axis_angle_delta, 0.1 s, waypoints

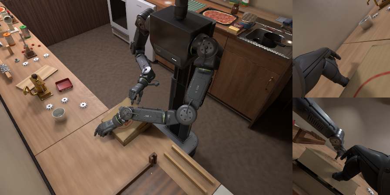R 336 -27 110, 55 27 -79, 80 11 59, 30, tips 13 10 105, 12 68 106, 5 37 63, -8 34 55, -18 33 50. L 578 -17 47, 32 -13 -94, -86 37 -34, 48, tips 12 1 105, 12 -81 106, 6 -37 62, -8 -34 55, -18 -33 50. Base. Camera 803 592 970, -46 -51 -73, -74 67 -1

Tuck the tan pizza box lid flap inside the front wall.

right position: 0.7 0.0 -1.3; rotation: -0.42 0.91 0.00 2.7; gripper: 2.9; thumb: -0.1 0.0 0.0; index: 0.0 0.0 0.0; middle: 0.0 0.0 -0.1; ring: 0.0 0.0 -0.1; little: 0.0 0.0 -0.1
left position: 0.0 0.0 0.1; rotation: 0.31 -0.86 0.41 0.1; gripper: 4.8; thumb: 0.0 0.1 0.0; index: 0.0 0.0 0.0; middle: 0.0 0.0 -0.1; ring: 0.0 0.0 0.0; little: 0.0 0.0 -0.1
base: 0.0 0.0 0.0
